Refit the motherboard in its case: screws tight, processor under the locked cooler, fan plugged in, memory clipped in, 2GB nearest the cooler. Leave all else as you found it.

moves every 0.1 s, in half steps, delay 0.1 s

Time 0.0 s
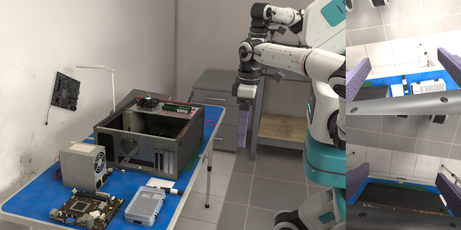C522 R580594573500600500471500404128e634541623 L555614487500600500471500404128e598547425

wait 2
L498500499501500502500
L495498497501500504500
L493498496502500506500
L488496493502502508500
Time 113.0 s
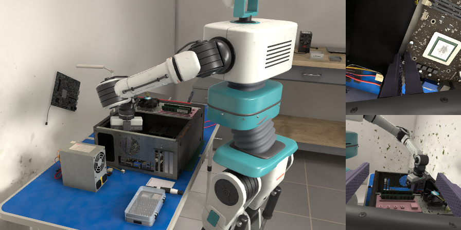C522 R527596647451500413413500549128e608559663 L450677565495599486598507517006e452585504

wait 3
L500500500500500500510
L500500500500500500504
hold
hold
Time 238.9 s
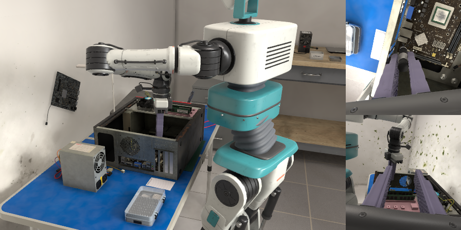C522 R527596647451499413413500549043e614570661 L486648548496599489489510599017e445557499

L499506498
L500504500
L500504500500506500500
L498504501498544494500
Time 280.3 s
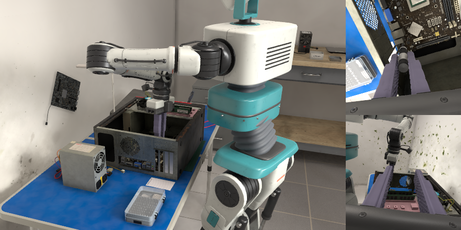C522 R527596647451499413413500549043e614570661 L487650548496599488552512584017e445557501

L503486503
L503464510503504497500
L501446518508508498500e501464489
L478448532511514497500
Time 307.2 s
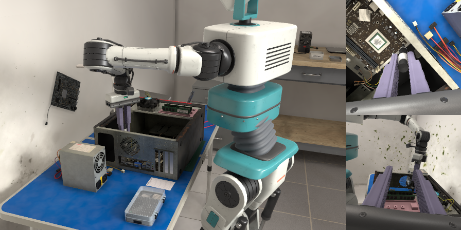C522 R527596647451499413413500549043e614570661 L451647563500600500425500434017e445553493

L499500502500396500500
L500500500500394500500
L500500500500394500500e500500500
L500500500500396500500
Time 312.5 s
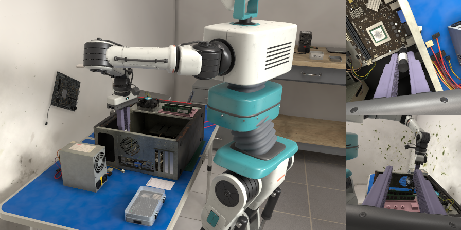C522 R527596647451499413413500549043e614570661 L450649563501600500434500425017e445552493

L498500501500522500500
hold
hold
hold
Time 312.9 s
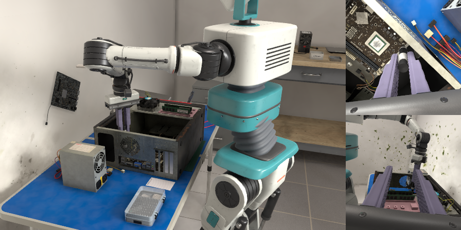C522 R527596647451499413413500549043e614570661 L450649562501600500416501445017e445552493

hold
hold
hold
L500494500
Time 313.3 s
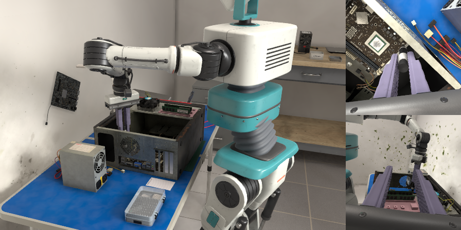C522 R527596647451499413413500549043e614570661 L450649562501600500416501445017e445552493

L500490500500492500500
L500492500500454500500
L502496501498416501500
L502500501498400501500
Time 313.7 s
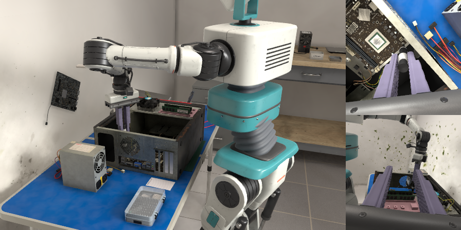C522 R527596647451499413413500549043e614570661 L450647563501600500426501433017e445552493

L500500500500396500500e500496500
L500500500500394500500
L500498500500394500500
L500500500500396500500
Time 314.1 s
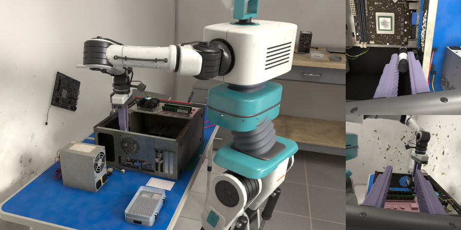C522 R527596647451499413413500549043e614570661 L450647563500600500495500400017e445552493

L498500501500396500500e500500500
L500500500500394500500
L501500502500394500500
L500500500500394500500e501496502
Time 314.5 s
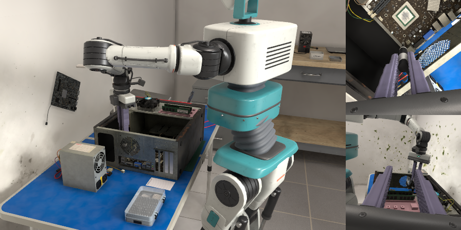C522 R527596647451499413413500549043e614570661 L450647563501600500568500427017e445552493

L499500498500394500500
L501498502498396501500
L501500502498396501500
L500500500500394500500
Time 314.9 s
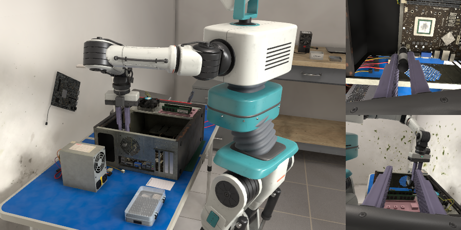C522 R527596647451499413413500549043e614570661 L450647563501600500600499498017e445552493

L500500500501394502500e500500500
L499500498500396500500
L500500500500396500500
L499500498500394500500e501496502
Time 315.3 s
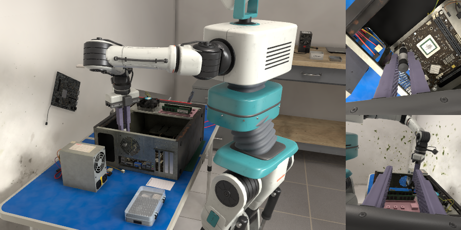C522 R527596647451499413413500549043e614570661 L450647563500600500571500570017e445553493

L500498500498394501500
L501498502498396501500
L500500500500402500500
L500500500500438500500
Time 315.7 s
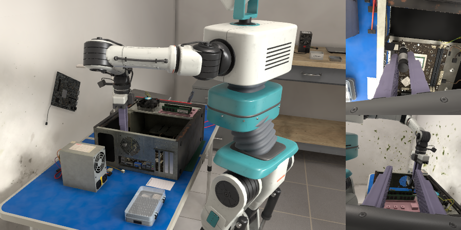C522 R527596647451499413413500549043e614570661 L450647563500600500499500600017e445552493

L500500500
L500500500500498500500
hold
hold
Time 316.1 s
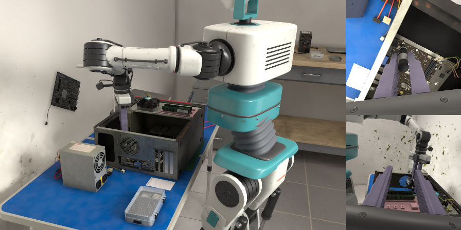C522 R527596647451499413413500549043e614570661 L450647563500600500472500596017e445553493

L502502499
L502504499
L500506500
L500506500
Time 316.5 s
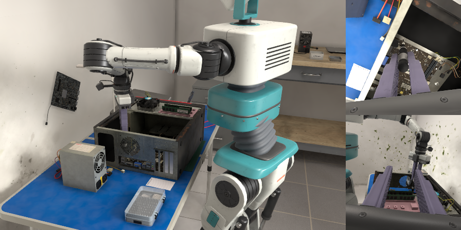C522 R527596647451499413413500549043e614570661 L450648563500600500472500596017e445553493

L500506500
L500504500500506500500
L500502500500544500500
L500502500500584500500e500492500
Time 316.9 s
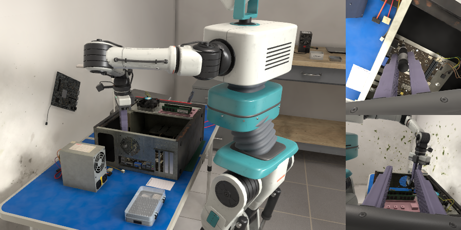C522 R527596647451499413413500549043e614570661 L450649563500600500474500596017e445554493

L500502500500602500500
L500502500500606500500
L499502498502606499500
L501502498502604499500
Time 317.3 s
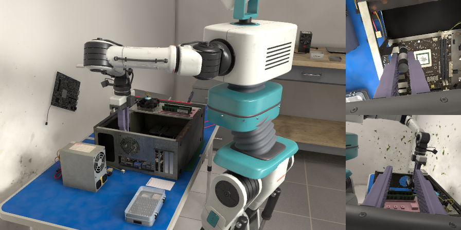C522 R527596647451499413413500549043e614570661 L450649563500600500543500590017e445553494

L502502499500604500500e500498506
L502502499500606500500
L500502500499606498500
L500502500499606498500
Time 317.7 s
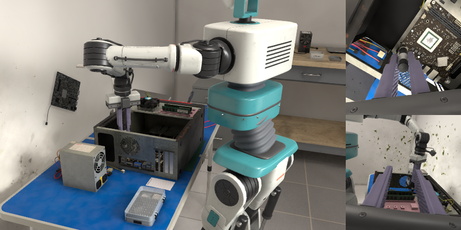C522 R527596647451499413413500549043e614569661 L450649563500600500595500532017e445553493

L502502499500606500500e501496502
L502502499500604500500
L500500500499604498500
L500502500499606498500
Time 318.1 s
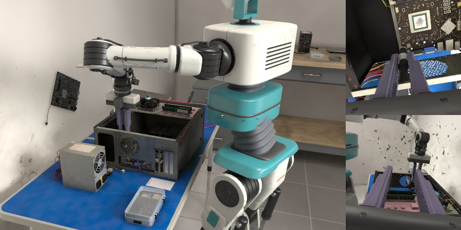C522 R527596647451499413413500549043e614570661 L450649563500600500589501454017e445553493

L502502499500606500500e500496500
L502502499500606500500
L498502501499606498500
L498502499499604498500
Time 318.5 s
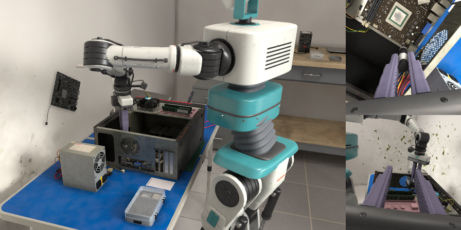C522 R527596647451499413413500549043e614570661 L451649563500600500528500404017e445552493

L500502500500604500500e500494500
L500500500500606500500
L499500498500606500500
L500502500500598500500
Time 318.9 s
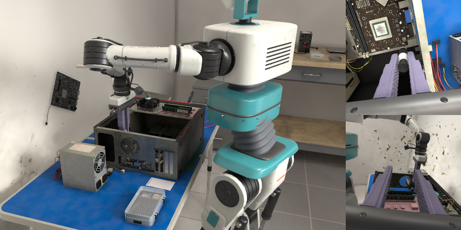C522 R527596647451499413413500549043e614570661 L450649563501600500451500413017e445552494

L498502501500560500500
L498500501500522500500
hold
hold
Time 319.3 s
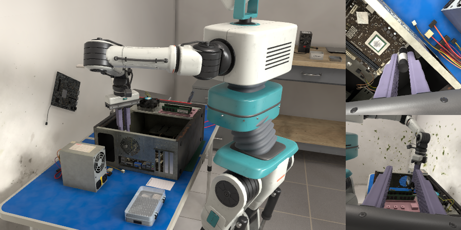C522 R527596647451499413413500549043e614570661 L450649563501600500416501445017e445553493

hold
hold
hold
hold
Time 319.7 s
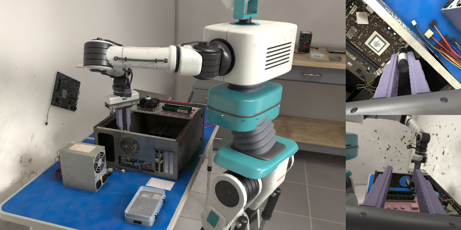C522 R527596647451499413413500549043e614570661 L450649563501600500416501445017e445553493

L500494500
L502490499501492502500
L500492500500454500500e501490502
L502496499500416500500
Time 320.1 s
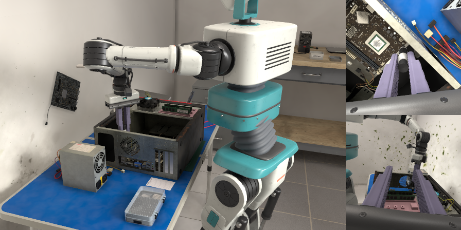C522 R527596647451499413413500549043e614570661 L450648562500600500418500443017e445552493

L500498500500400500500
L502500499500396500500
L502500499500394500500e501498502
L500500500500394500500
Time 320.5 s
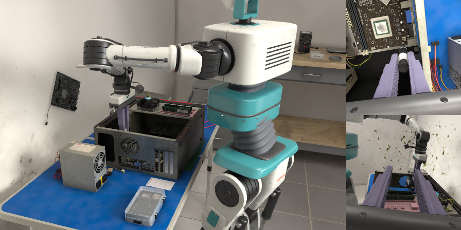C522 R527596647451499413413500549043e614570661 L450648562500600500474500403017e445552493

L501498502500394500500
L498498501499394498500
L500500500500396500500e500500506
L500502500500396500500
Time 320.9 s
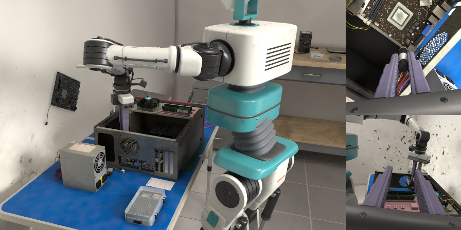C522 R527596647451499413413500549043e614570661 L450647563500600500552500415017e445552493

L501500502500396500500
L500500500500394500500e501496502
L500500500500394500500
L500498500500394500500
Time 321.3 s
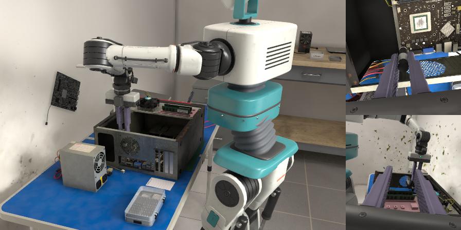C522 R527596647451499413413500549043e614570661 L450648563500600500598500478017e445552493

L500498500500394500500
L499500502498396501500
L501500502498396501500e500494506
L499500498500394500500
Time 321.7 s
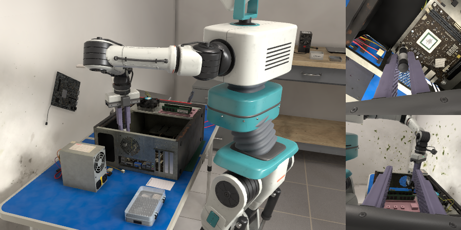C522 R527596647451499413413500549043e614570661 L450648563500600500584500555017e445552493

L498500499500394500500
L499500498500396500500
L500500500500396500500
L500500500500402500500e500498500
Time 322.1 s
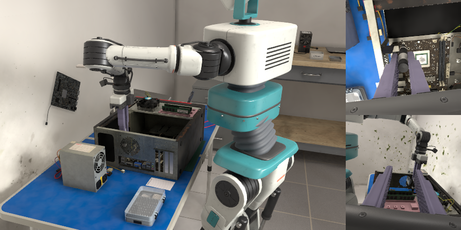C522 R527596647451499413413500549043e614570661 L450648563501600500519500598017e445552493

L501500502498438501500
hold
hold
hold
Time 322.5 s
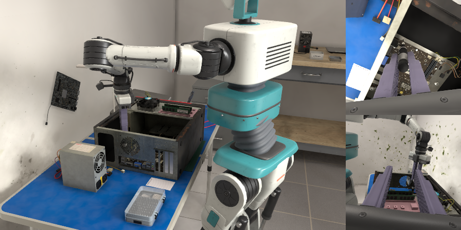C522 R527596647451499413413500549043e614570661 L450648563500600500472500596017e445552494

L499500498
L499502498
L500504500
L500506500
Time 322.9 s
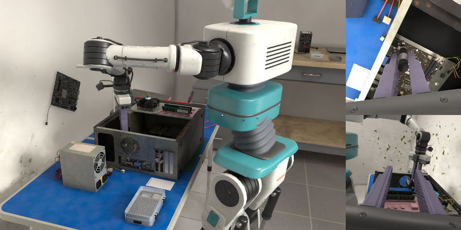C522 R527596647451499413413500549043e614570661 L450648563500600500472500596017e445552493

L500506500
L500504500500506500500
L500502500500544500500
L499502498502584499500
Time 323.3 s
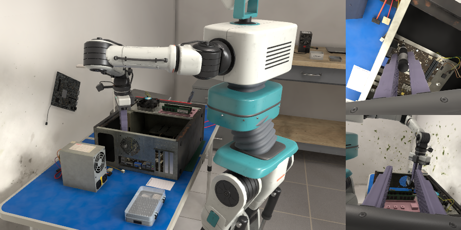C522 R527596647451499413413500549043e614570661 L450649563500600500478500598017e445553494

L499500498502602499500e501496496
L500500500500604500500
L500500500500606500500
L502500499500606500500
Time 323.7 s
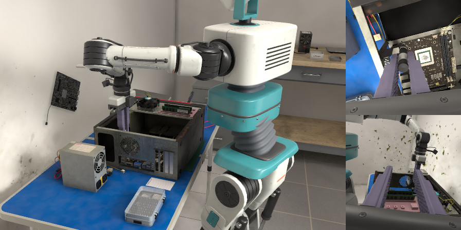C522 R527596647451499413413500549043e614570661 L450649563500600500552500585017e445552493

L502500501500604500500e500498506
L502500501500604500500
L500500500500606500500
L500502500500606500500
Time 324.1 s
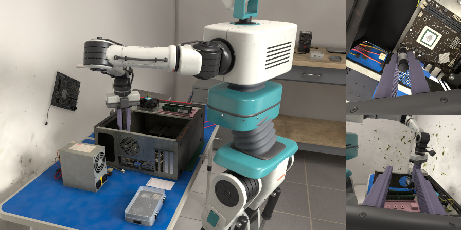C522 R527596647451499413413500549043e614570661 L450649563500600500598500522017e445552494

L502500499500606500500e501496502
L500500500499606498500
L500500500499604498500
L500500500500604500500e500494500
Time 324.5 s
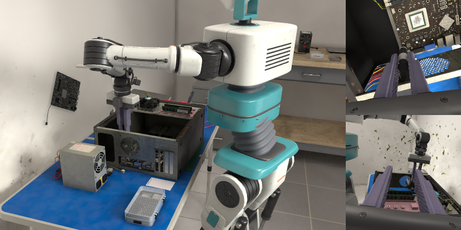C522 R527596647451499413413500549043e614570661 L451649563500600500583500445017e445552494

L498500499502606499500
L500500500500606500500
L499502498500604500500
L499500498500606500500
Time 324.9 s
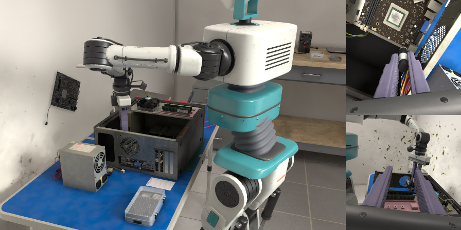C522 R527596647451499413413500549043e614570661 L451649563500600500519500402017e445552494

L499500498500606500500e500496500
L500500500500606500500
L500500500500606500500
L500500500500598500500
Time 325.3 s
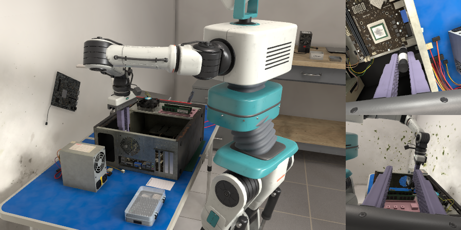C522 R527596647451499413413500549043e614570661 L450649562501600500442500419017e445552493

L500500500500560500500e501492502
L500500500500520500500
hold
hold
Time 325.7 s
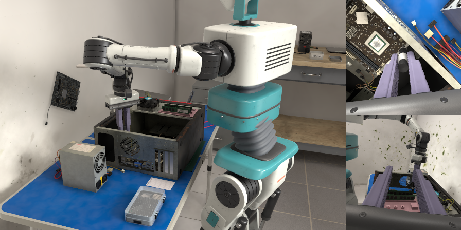C522 R527596647451499413413500549043e614570661 L450649562501600500416500445017e445551494

hold
hold
hold
hold
L500494500
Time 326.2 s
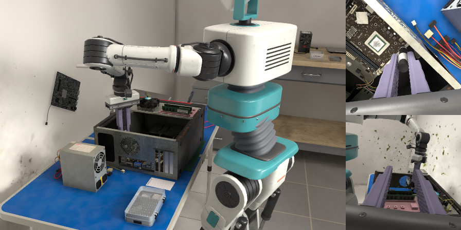C522 R527596647451499413413500549043e614570661 L450649562500600500417500445017e445551494

L500488500500494500500
L500490500500456500500
L499496498500416500500
L502500501498398501500
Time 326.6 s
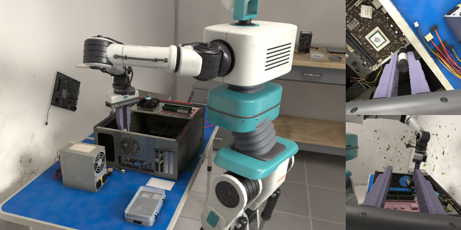C522 R527596647451499413413500549043e614570661 L450647562500600500432500427017e445551493

L502500501500396500500
L501500502500396500500e500494500
L500500500500394500500
L498500501500394500500
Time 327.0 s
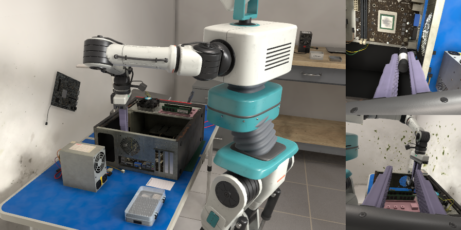C522 R527596647451499413413500549043e614570661 L450647563500600500504500400017e445551493

L500500500500394500500
L500498500500394500500
L500500500500396500500e500494500
L500500500500396500500
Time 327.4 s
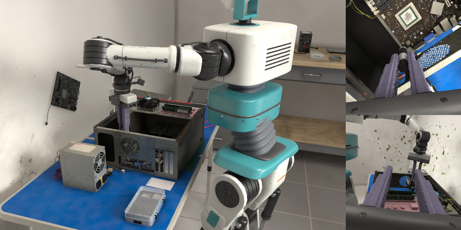C522 R527596647451499413413500549043e614570661 L450647563500600500575500434017e445552493

L501500502500394500500
L500500500500394500500
L498500501500396500500
L500500500500396500500e501494502
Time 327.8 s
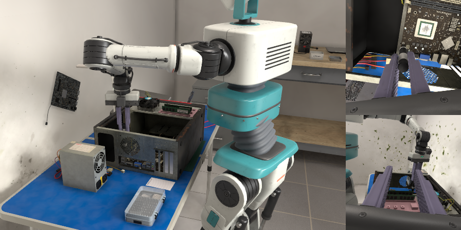C522 R527596647451499413413500549043e614570661 L450647563500600500600500508017e445551493

L499500502498394501500
L501498502498394501500
L499500498500394500500
L499500498500396500500
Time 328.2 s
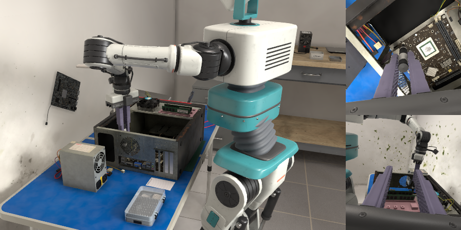C522 R527596647451499413413500549043e614570661 L450648563500600500563500577017e445551494

L499500498500402500500e500498500
L499500498500440500500
L500500500500480500500
hold
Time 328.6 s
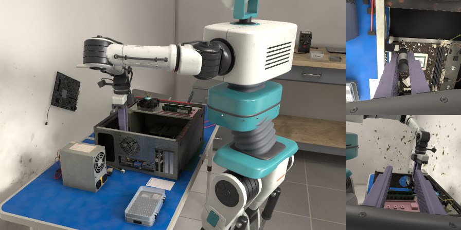C522 R527596647451499413413500549043e614570661 L450648562501600500512500599017e445551493

L501498502
hold
hold
L500502500
L500506500
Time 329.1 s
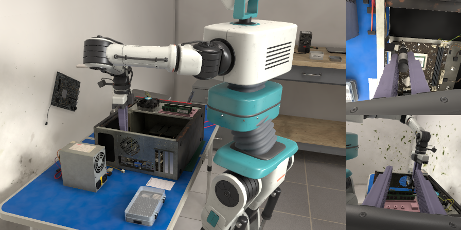C522 R527596647451499413413500549043e614570661 L450647563501600500512500599017e445551493

L500506500
L498506501
L498506501
L500508500
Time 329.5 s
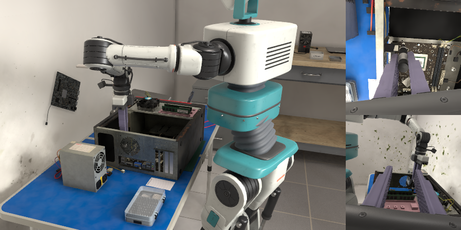C522 R527596647451499413413500549043e614570661 L450649563501600500512500599017e445552494

hold
hold
hold
hold
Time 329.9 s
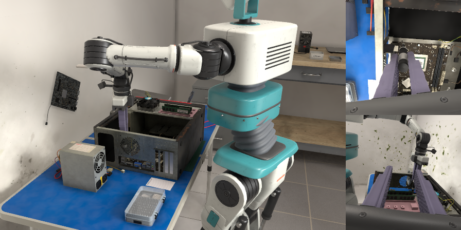C522 R527596647451499413413500549043e614570661 L450649563500600500512500599017e445552494

L500504500500544500500
L500504500500588500500
L500504500500604500500
L499504498502602499500e501496502
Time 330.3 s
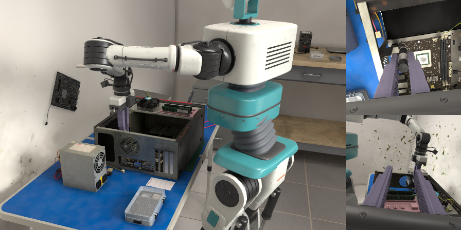C522 R527596647451499413413500549043e614570661 L450649563500600500543500590017e445552494

L499504498502578499500
L500500500500480500500
L501500502498452501500
hold
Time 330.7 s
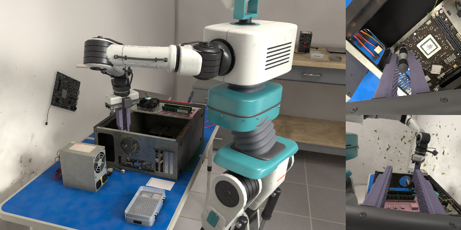C522 R527596647451499413413500549043e614570661 L450649563501600500572500569017e445552494

hold
hold
hold
hold
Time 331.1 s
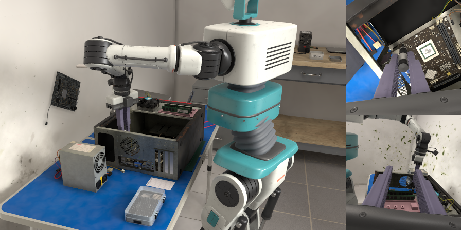C522 R527596647451499413413500549043e614570661 L450649563500600499567500574017e445552495

L500504500
L500506500500506500500
L500506500500544500500
L499506498502578499500
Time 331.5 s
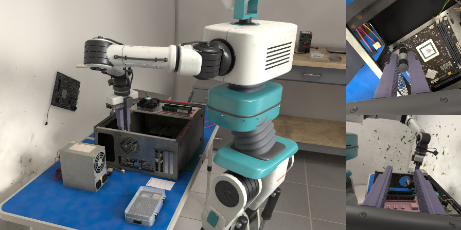C522 R527596647451499413413500549043e614570661 L450649563500600499572500570017e445552495

L499506498502558499500
L500506500500522500500
hold
hold
